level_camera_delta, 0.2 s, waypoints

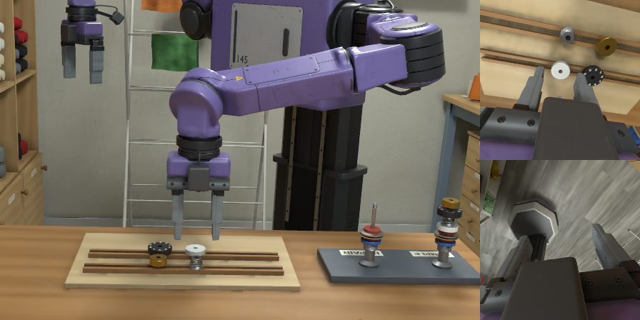R -350 202 1490, 0 100 0, -74 0 68, 94. L -50 366 967, 1 100 0, -100 1 -8, 48. Base. Camera 420, 1 25 97, 100 -5 0

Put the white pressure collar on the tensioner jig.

R501499500500500500500 L499506499500500501500 B500500500
